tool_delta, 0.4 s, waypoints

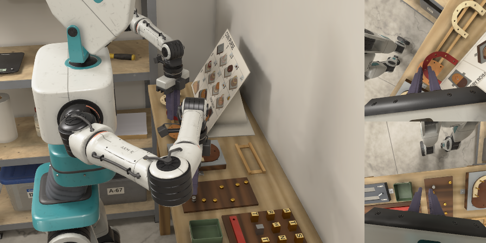R 35 859 1027, 0 100 0, 10 0 99, 22. L -31 878 1459, -1 100 1, 64 0 77, 17. Base. Camera 957, 0 53 85, 100 0 0

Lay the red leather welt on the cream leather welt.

R500500501500500500500 L385400499501499500483 B500500500
